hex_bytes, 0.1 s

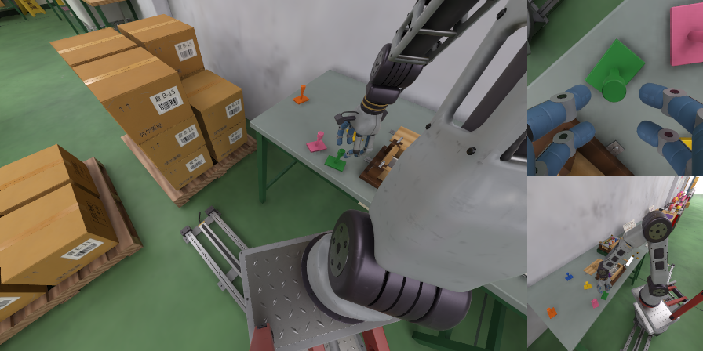R 283 434 402, 0 100 0, -16 0 99, 39, tips 19 -27 146, 18 28 146, -18 27 146, -18 -27 147. Base. Camera 519, 0 83 56, 100 0 0

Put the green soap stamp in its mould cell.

80080384E800800800D6980082A8008007DC8008007DC80080082B800800800800
